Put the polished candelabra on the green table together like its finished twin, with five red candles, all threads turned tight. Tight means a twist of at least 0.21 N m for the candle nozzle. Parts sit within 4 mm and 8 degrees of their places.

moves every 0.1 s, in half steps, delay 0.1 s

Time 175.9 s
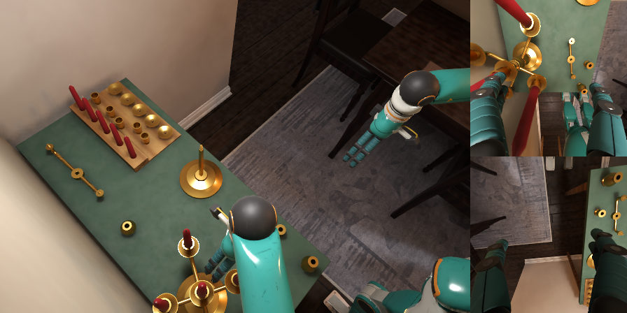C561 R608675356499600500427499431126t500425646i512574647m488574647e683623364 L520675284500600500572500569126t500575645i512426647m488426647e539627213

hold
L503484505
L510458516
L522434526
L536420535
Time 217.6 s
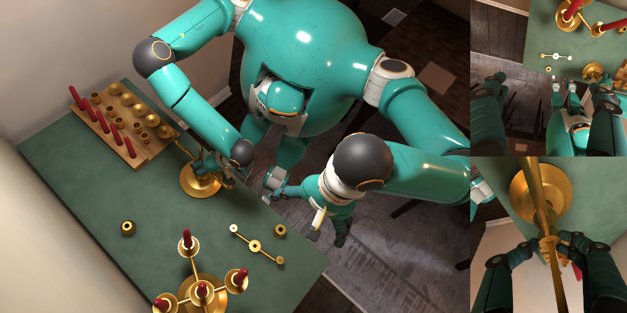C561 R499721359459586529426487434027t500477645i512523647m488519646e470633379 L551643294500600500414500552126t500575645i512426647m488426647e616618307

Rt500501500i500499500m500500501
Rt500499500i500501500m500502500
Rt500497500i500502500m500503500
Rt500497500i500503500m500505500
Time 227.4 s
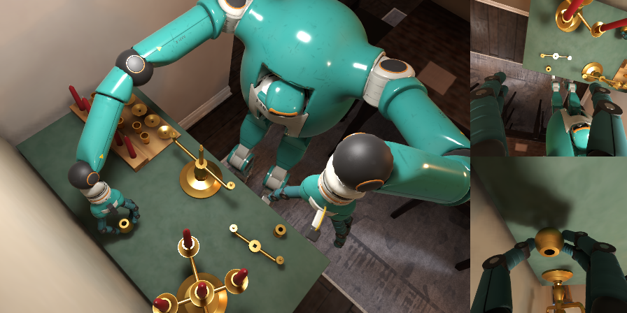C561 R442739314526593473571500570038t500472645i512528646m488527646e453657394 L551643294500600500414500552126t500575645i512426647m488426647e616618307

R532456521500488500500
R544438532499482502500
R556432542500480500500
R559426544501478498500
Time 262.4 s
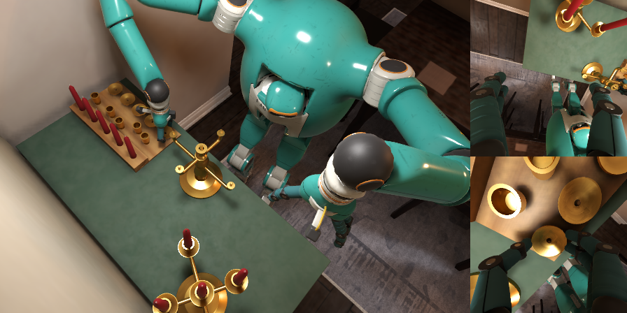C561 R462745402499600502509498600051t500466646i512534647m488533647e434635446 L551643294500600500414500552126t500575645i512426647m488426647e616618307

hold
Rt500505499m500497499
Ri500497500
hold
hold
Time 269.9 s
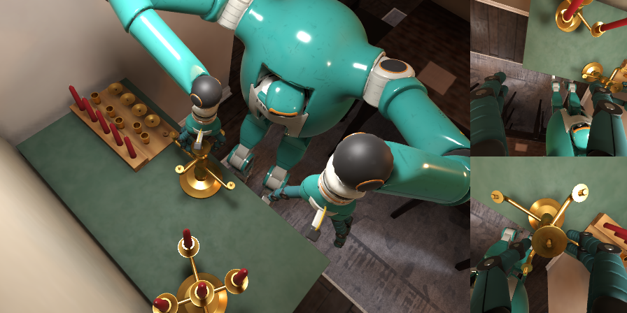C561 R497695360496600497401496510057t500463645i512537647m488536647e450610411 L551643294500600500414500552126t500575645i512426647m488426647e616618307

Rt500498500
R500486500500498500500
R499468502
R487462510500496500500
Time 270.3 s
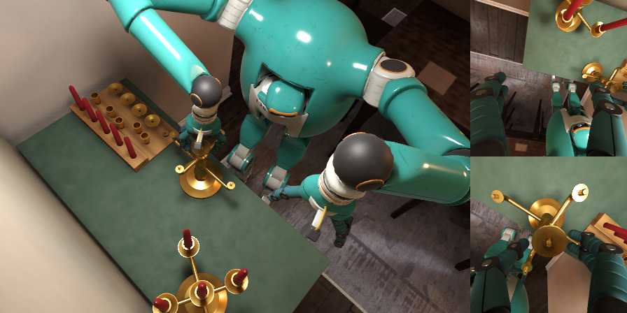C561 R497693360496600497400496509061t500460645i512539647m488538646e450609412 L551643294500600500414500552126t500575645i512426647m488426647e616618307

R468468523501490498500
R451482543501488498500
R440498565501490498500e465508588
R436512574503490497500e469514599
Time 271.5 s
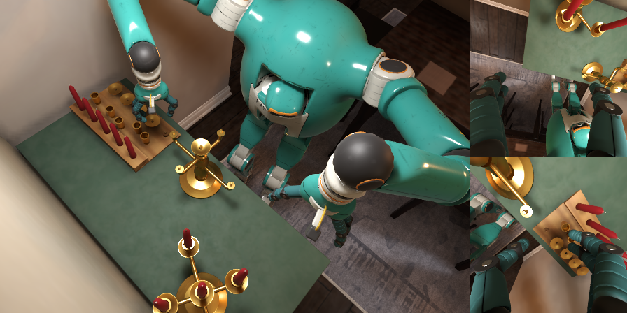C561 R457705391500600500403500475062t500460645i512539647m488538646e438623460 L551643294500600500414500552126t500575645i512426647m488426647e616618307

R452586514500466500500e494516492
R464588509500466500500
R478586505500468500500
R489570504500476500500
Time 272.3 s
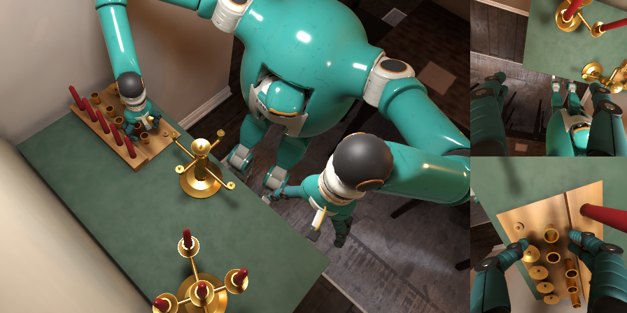C561 R446732393500600500418500443062t500460645i512539647m488538646e435630453 L551643294500600500414500552126t500575645i512426647m488426647e616618307

hold
R498516499500502500500t500502500i500498500m500498500
R498532499t500505500i500495500m500495500
R498538499
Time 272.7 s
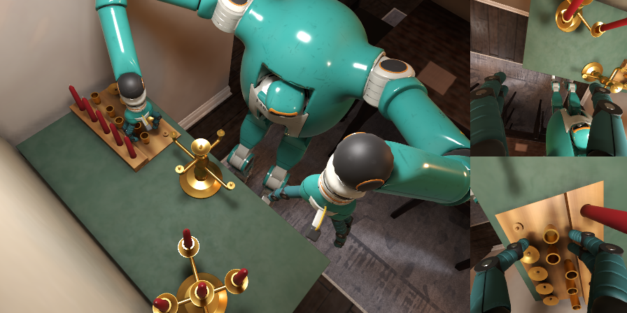C561 R446735393500600500418500443060t500461645i512538647m488538647e435631451 L551643294500600500414500552126t500575645i512426647m488426647e616618307

R497534500t500505500i500495500m500495500
R500520500t500505500i500495500m500495500
Rt500505500i500495500m500495500
Rt500503500i500498500m500498500
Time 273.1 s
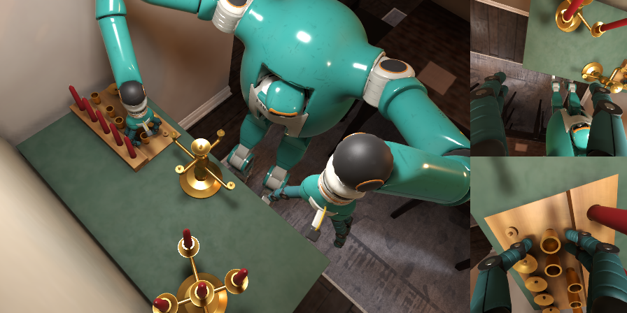C561 R446741393500600500418500443048t500467645i512532647m488532647e434634449 L551643294500600500414500552126t500575645i512426647m488426647e616618307

Rt500504499i500496499m500497499
Rt500502500i500498500m500499500
Rt500503500i500497500m500497500
Rt500504500i500496500m500496500
Rt500504500i500495500m500496500
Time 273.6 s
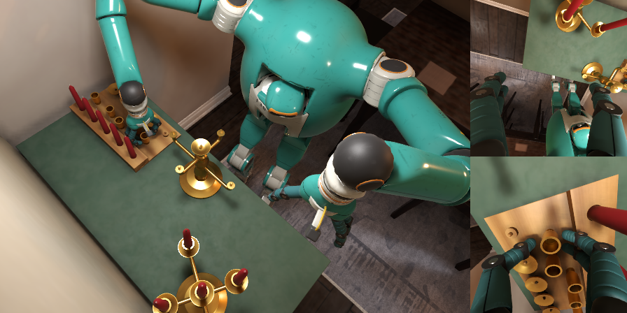C561 R446741393500600500418500443038t500473645i512527646m488527646e434634449 L551643294500600500414500552126t500575645i512426647m488426647e616618307

Rt500504500i500495500m500496500
Rt500504500i500495500m500496500
Rt500504500i500495500m500496500
Rt500504500i500495500m500496500
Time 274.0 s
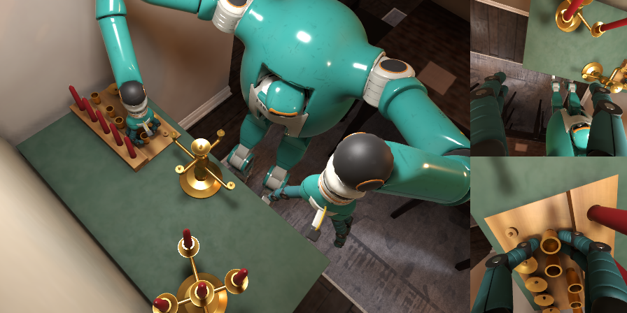C561 R446741393500600500418500443027t500478645i512521646m488523646e434634449 L551643294500600500414500552126t500575645i512426647m488426647e616618307

Rt500504500i500495500m500496500
Rt500504500i500495500m500496500
Rt500499500i500499500m500501500
Rt500504498i500496498m500497499
Rt500510496i500493497m500493498
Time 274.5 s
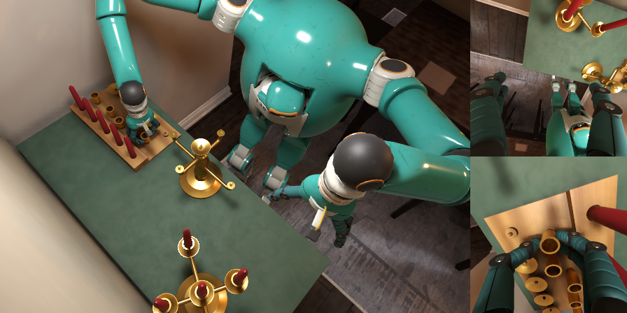C561 R446741393500600500418500443023t500479645i512519647m488521647e434634449 L551643294500600500414500552126t500575645i512426647m488426647e616618307

Rt500513495i500490496m500490497
R500498500t500512496i500491497
R500484500i500490497e502488504
R498470499e504480511
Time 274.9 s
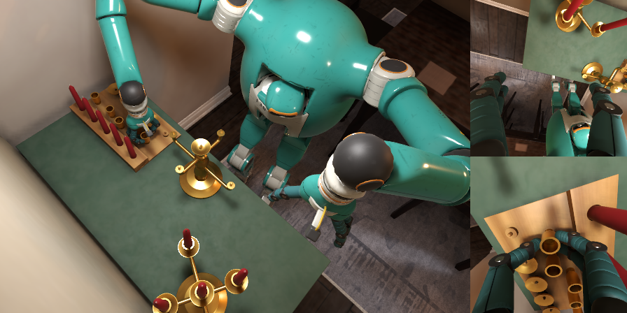C561 R446740393500600500418500443020t500481645i512518646m488519646e434633449 L551643294500600500414500552126t500575645i512426647m488426647e616618307

R497466500
R500468500498500499500
R502484501
R498494499
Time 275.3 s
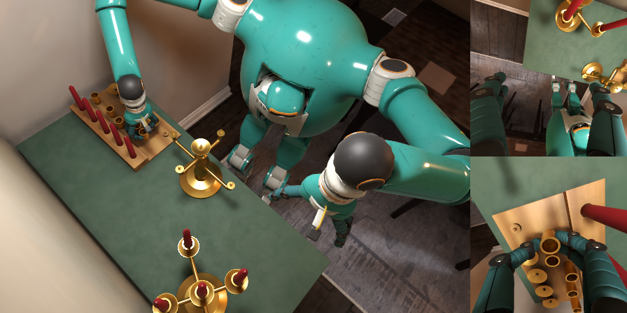C561 R446734393500600499418500443020t500481645i512518646m488519646e435630453 L551643294500600500414500552126t500575645i512426647m488426647e616618307

hold
hold
R500480500500494500500
R500456500500484500500
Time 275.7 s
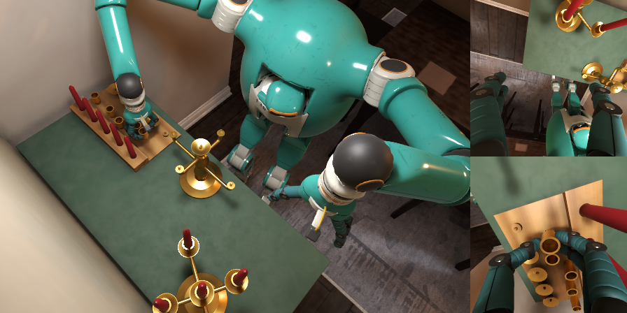C561 R446733393500600500418500443020t500481645i512518646m488519646e435629453 L551643294500600500414500552126t500575645i512426647m488426647e616618307

R504430498500476500500
R505410497501468498500
R508402496501464498500
R512404495500462500500
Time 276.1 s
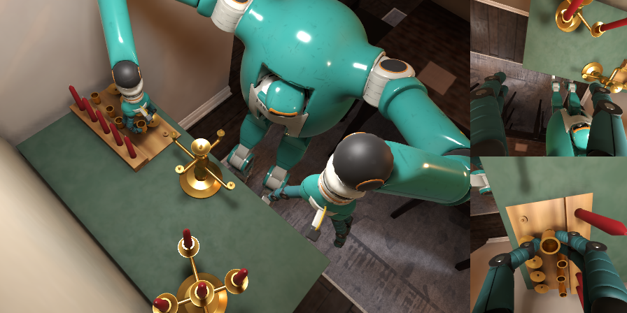C561 R446716393501600500431500427020t500481645i512518646m488519646e438624461 L551643294500600500414500552126t500575645i512426647m488426647e616618307

R516410493500462500500
R521414491501462498500
R527420489501462498500
R533426489500462500500e508476494
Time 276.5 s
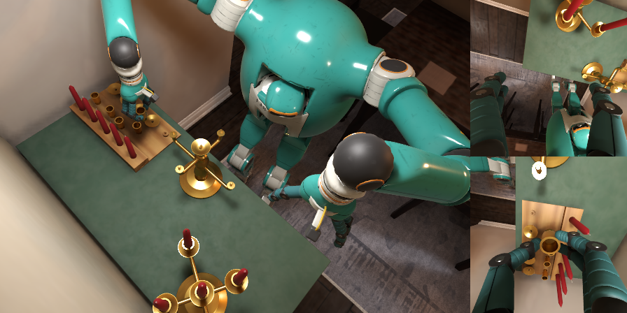C561 R450699392501600500452500412020t500481645i512518646m488519646e439621464 L551643294500600500414500552126t500575645i512426647m488426647e616618307

R543434486500462500500
R551440480500464500500
R560450475501464498500
R571460468501462498500
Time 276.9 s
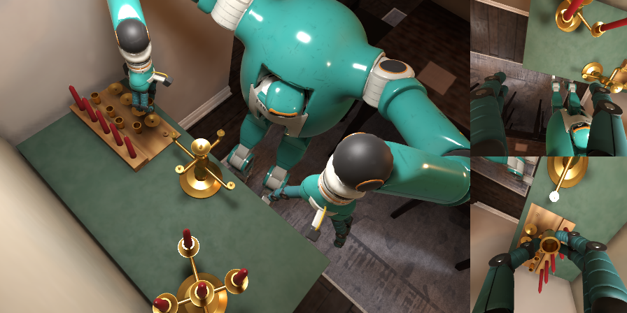C561 R461682388500600499482500402020t500481645i512518646m488519646e440615459 L551643294500600500414500552126t500575645i512426647m488426647e616618307

R580470455500462500500
R583478444500464500500
R582488433501466498500e516468396
R577496426501466498500e524472390
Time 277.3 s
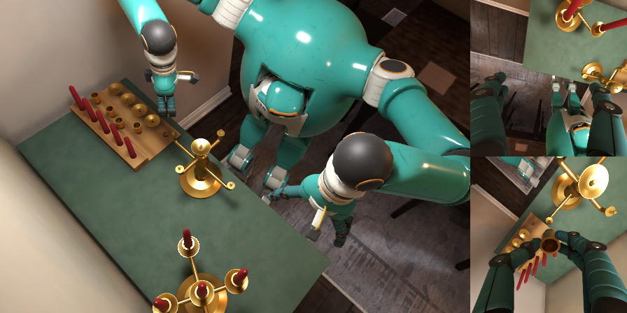C561 R479676378500600501510500401020t500481645i512518646m488519646e442609439 L551643294500600500414500552126t500575645i512426647m488426647e616618307

R567504423500466500500e526486394
R555512428498466499500e525498408
R534520450498470499500
R516520472498478499500
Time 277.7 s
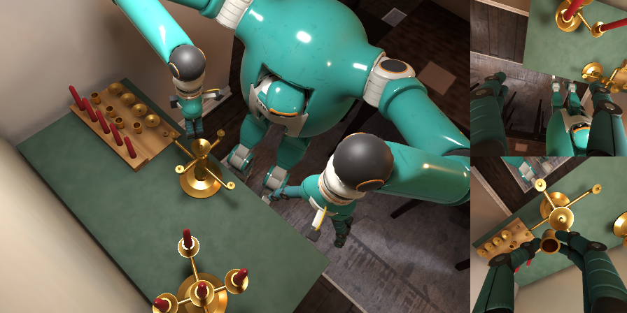C561 R492678362501600501536501407020t500481645i512518646m488519646e447608419 L551644294500600500414500552126t500575645i512426647m488426647e616618307

R506514490
hold
hold
hold
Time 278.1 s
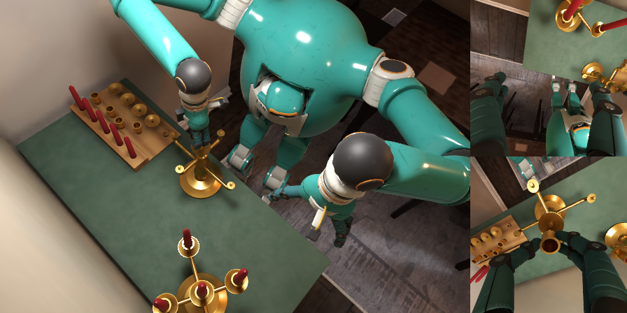C561 R494680360501600501542500409020t500481645i512518646m488519646e448609417 L551643294500600500414500552126t500575645i512426647m488426647e616618307

R502502501
R504504501
R509504502
R510504501
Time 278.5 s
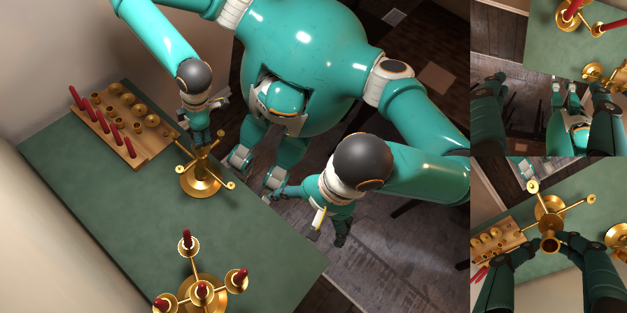C561 R495681360501600501542500409020t500481645i512518646m488519646e448609417 L551643294500600500414500552126t500575645i512426647m488426647e616618307

R510506501
R510506501
R509506502
R504508501
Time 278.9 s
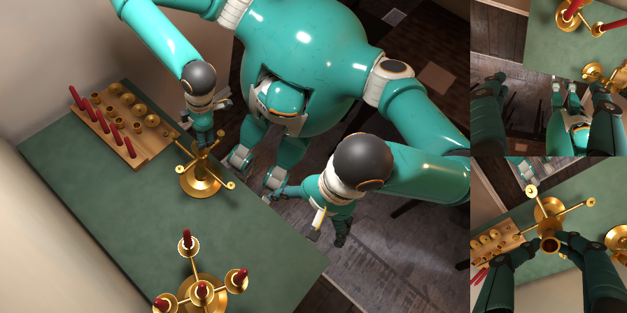C561 R497683360501600501542500409020t500481645i512518646m488519646e448609415 L551643294500600500414500552126t500575645i512426647m488426647e616618307

R502510501
R500510500
R500510500
R500510500
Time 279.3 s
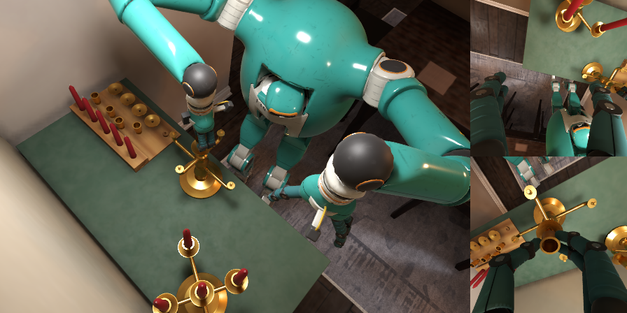C561 R497685360501600501542500409020t500481645i512518646m488519646e448610415 L551643294500600500414500552126t500575645i512426647m488426647e616618307

R500512500
R500510500
R500506500
R500500500
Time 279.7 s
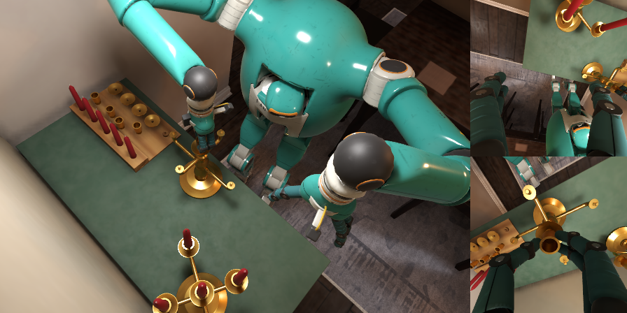C561 R497687360501600501542500409020t500481645i512518646m488519646e448611414 L551643294500600500414500552126t500575645i512426647m488426647e616618307

R498500499
R498500499
hold
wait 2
R498500499499544502500
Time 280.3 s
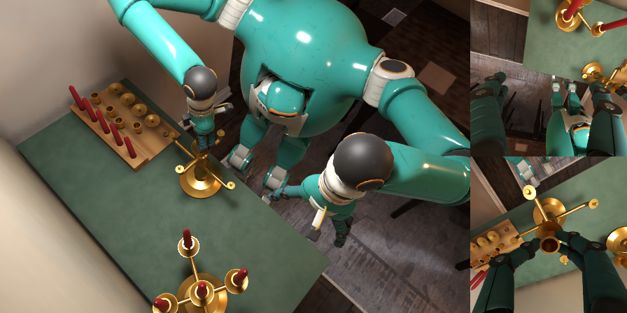C561 R497686360501600501542500409020t500481645i512518646m488519646e448611414 L551643294500600500414500552126t500575645i512426647m488426647e616618307

R500500500500590503500e506484502
R501500498502606501500
R501500498502608501500e511480499
R498500499500608500500
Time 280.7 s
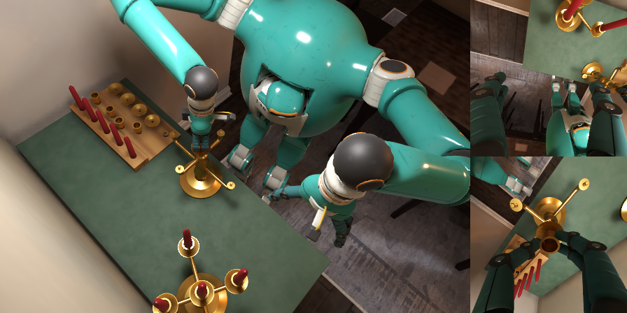C561 R497687360501600501480501402020t500481645i512518646m488519646e450608414 L551643294500600500414500552126t500575645i512426647m488426647e616618307

R498500499499608502500e512478502
R500500497500608503500
R501500498502608501500e513478497
R498500499502608501500
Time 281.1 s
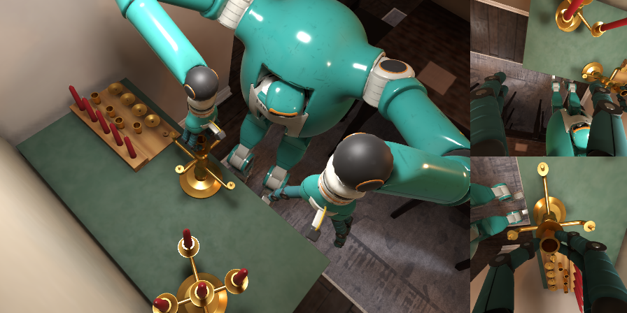C561 R498687360501600501415501447020t500481645i512517646m488519646e452603414 L551643294500600500414500552126t500575645i512426647m488426647e616618307

R498500499502608501500e516476500 Le500498500
R498500499502608501500
R498500499500608503500
R498500499500608503500e519472503
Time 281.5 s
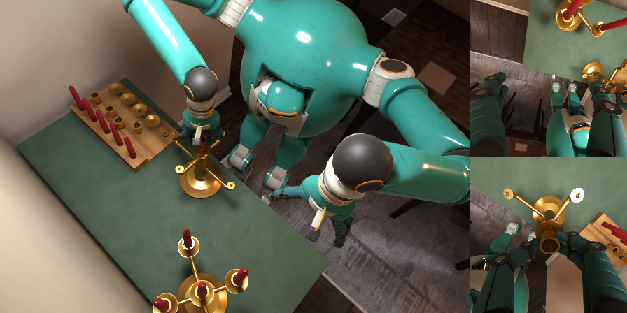C561 R498687359501600501401501515020t500481645i512517646m488519646e455600414 L551644294500600500414500552126t500575645i512426647m488426647e616618307

R498500499500608503500
R498500499502608501500
R498500499500608500500e523474501
R498498499500608503500
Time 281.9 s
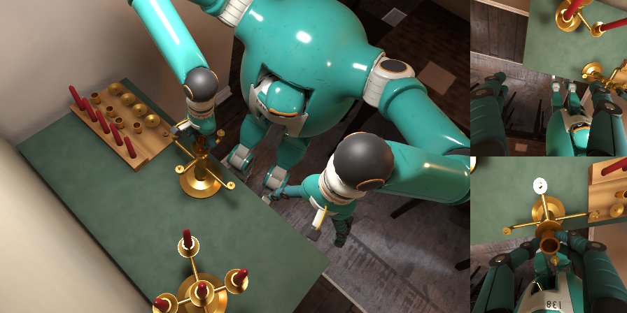C561 R497687359501600501452500588020t500481645i512517646m488519646e460593414 L551643294500600500414500552126t500575645i512426647m488426647e616618307

R498498499500608503500e518484497
R498500499502608501500
R497500500502608501500e499500502
R499498502500608503500e493506502
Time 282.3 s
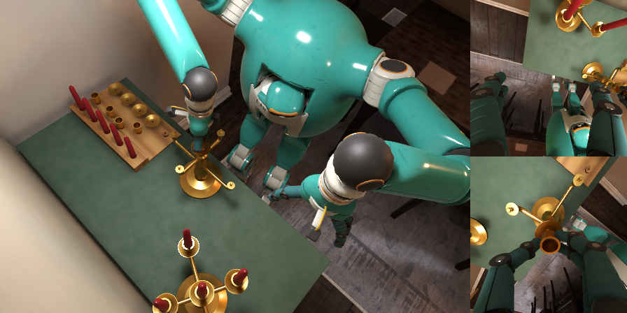C561 R497687359501600501531499595020t500481645i512518647m488519646e462591414 L551643294500600500414500552126t500575645i512426647m488426647e616618307

R499498502500608503500e496500505
R499500502500606500500e499502502
R500500500500606500500e502498501
R500498500502608501500e500500500
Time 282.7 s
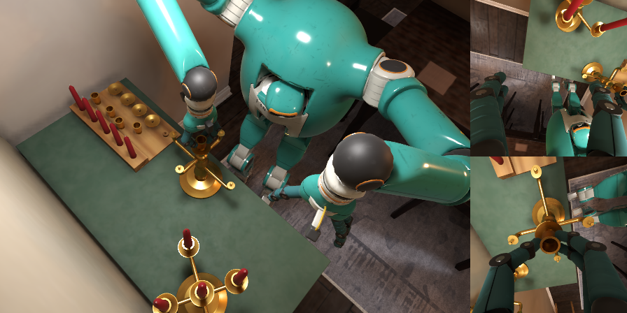C561 R497687359501600500590499544020t500481645i512518647m488519646e462591415 L551643294500600500414500552126t500575645i512426647m488426647e616618307

R500498500502608501500e500500500
R500500500502608501500e503494503
R500498500500602503500
R500498500500564500500
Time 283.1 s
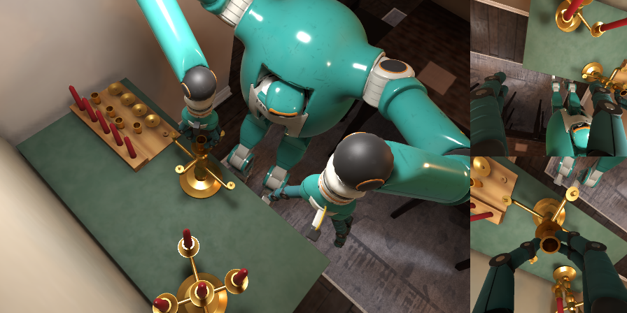C561 R497687360501600501594500465020t500481645i512518647m488519646e464589415 L551643294500600500414500552126t500575645i512426647m488426647e616618307

R498498499500522500500
hold
hold
R500500500
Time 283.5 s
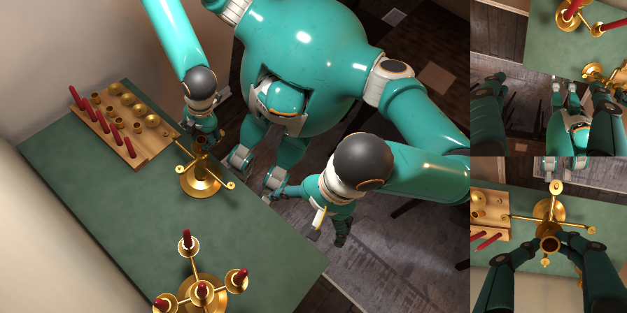C561 R497687360501600501586500448020t500481645i512518647m488519646e464589415 L551643294500600500414500552126t500575645i512426647m488426647e616618307

hold
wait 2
R498498499500496500500t500509497i500491497m500493498
R498500499500486500500t500504499i500496499m500497499
R498500499500450500500t500499500i500501500m500501500
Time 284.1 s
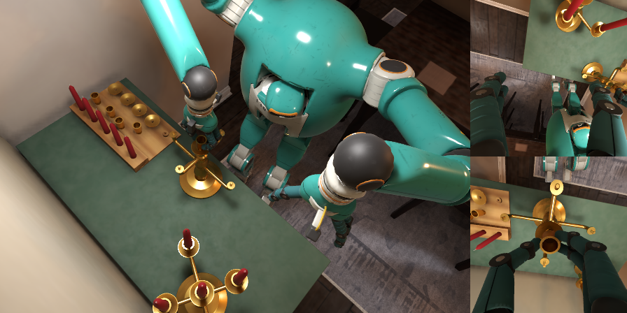C561 R497687360501600501588500452021t500481645i512518647m488519646e464589415 L551643294500600500414500552126t500575645i512426647m488426647e616618307

R497500497498414499500t500498500i500502500m500502500
R497500497500396497500t500497500i500503500m500503500
R498500499500394500500
R501500498498394499500m500502500e484522497
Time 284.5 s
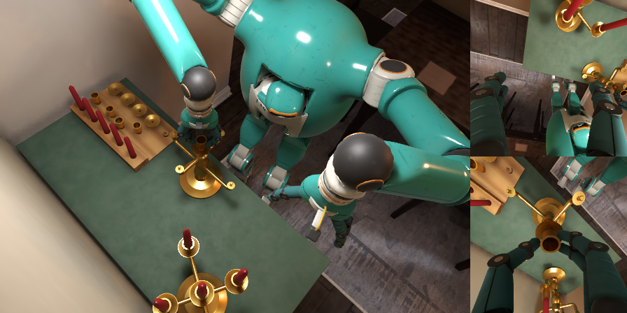C561 R496687359501600501598499522027t500478645i512522647m488522646e458595415 L551643294500600500414500552126t500575645i512426647m488426647e616618307

R501500498500394497500
R501500498498392499500m500499500
R501500498498392499500i500501500m500499500
R501500498500394500500t500499500m500499500e486518498
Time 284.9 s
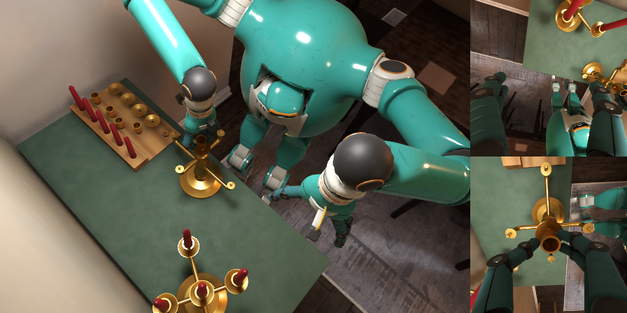C561 R497686359501600500551499586028t500477645i512522647m488522646e454600415 L551643294500600500414500552126t500575645i512426647m488426647e616618307

R503500500500394500500m500501500
R503500500498394499500
R502504501500394497500e488520498
R500500500498394499500
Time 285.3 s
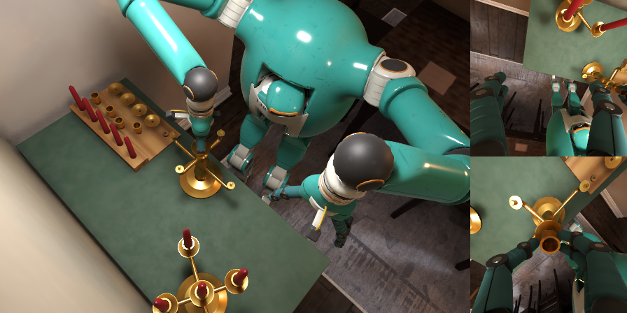C561 R497687359501600501474500597029t500477645i512523647m488523646e452605414 L551644294500600500414500552126t500575645i512426647m488426647e617618308

R503500500498394499500
R502500501501392498500
R502500501500392500500e493516496
R502500501498394499500
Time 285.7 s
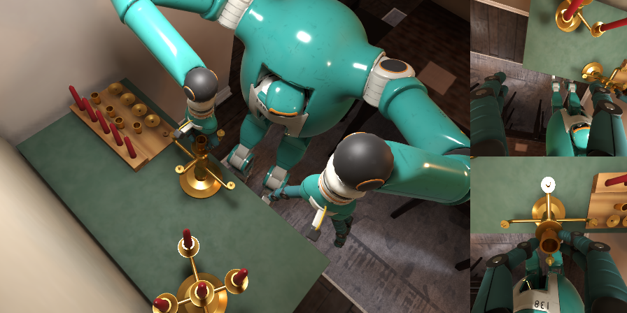C561 R497687359501600501418500557029t500477645i512523647m488523646e450608413 L551643294500600500414500552126t500575645i512426647m488426647e617618308

R502500501500394497500t500499500e490514502
R499498502500394497500
R500500503498394499500
R502500501498394499500e494516498
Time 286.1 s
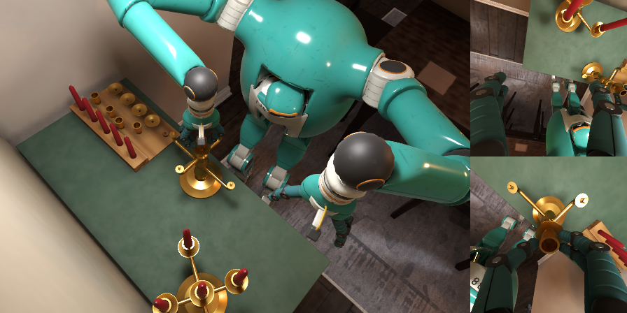C561 R498686360501600500404501471030t500476645i512523647m488523646e447613414 L551643294500600500414500552126t500575645i512426647m488426647e616618307

R500500500500394500500
R499500502500394500500
R499502502501392498500e493516499
R497500500500392497500
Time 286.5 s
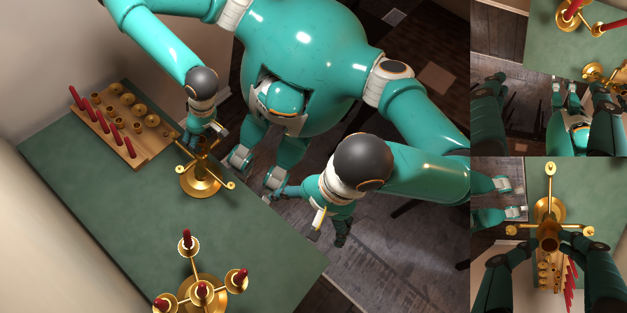C561 R497687360501600501455501411030t500476645i512523647m488523646e446616413 L551643294500600500414500552126t500575645i512426647m488426647e616618307

R497500500498394499500
R499502502498394499500e496514499
R500500500500400500500
R498498499500438500500
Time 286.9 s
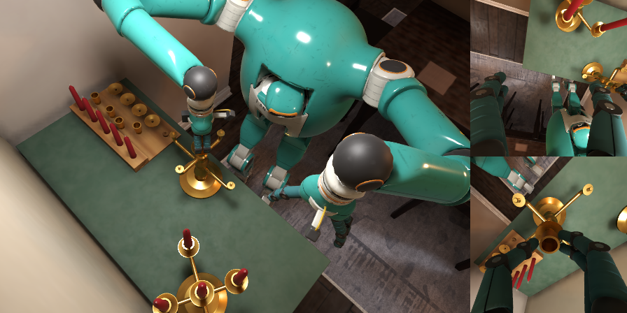C561 R497687360501600500531500405030t500476645i512523647m488523646e445619413 L551643294500600500414500552126t500575645i512426647m488426647e616618307

R500500500500478500500
hold
hold
R500500500500502500500t500504500i500495499m500496500
R500500500500504500500t500505500i500494499m500495500
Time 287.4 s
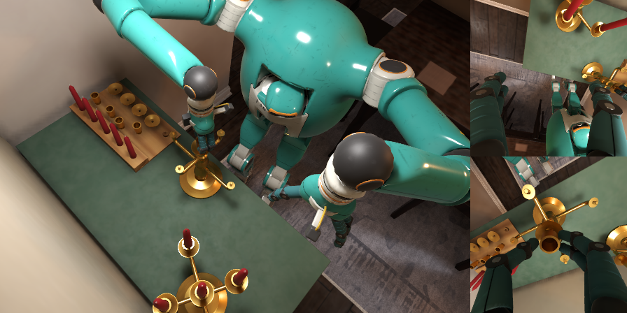C561 R497687360500600500540500409030t500476645i512523647m488523646e444620413 L551643294500600500414500552126t500575645i512426647m488426647e616618307

R500500500500506500500i500494500
R500500500500516500500t500499500i500499500m500495500
R500500500500550500500t500503499i500498499m500498499e504488501
R500500500502586501500t500508497i500494498m500495498
